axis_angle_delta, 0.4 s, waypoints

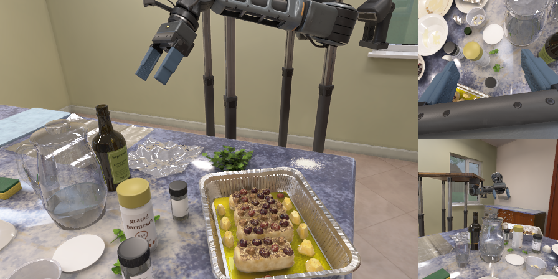R 734 -651 363, 31 -61 -73, -94 -33 -12, 94. Camera 1432 -697 528, -88 22 -43, 25 97 -4

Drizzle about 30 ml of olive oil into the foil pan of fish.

position: 9.9 -2.9 0.7; rotation: -0.40 0.18 0.90 20.2
